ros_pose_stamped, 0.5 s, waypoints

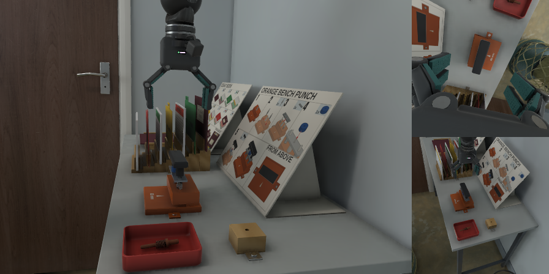R 696 40 218, 0 1 -100, -100 -10 0, 112. Camera 673 -664 287, 12 98 -18, 99 -11 3
pose: {position: {x: 0.6962, y: 0.0397, z: 0.2177}, orientation: {x: -0.740, y: 0.672, z: 0.004, w: 0.002}}
gripper: {position: 0.1120}

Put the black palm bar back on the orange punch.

finished: true
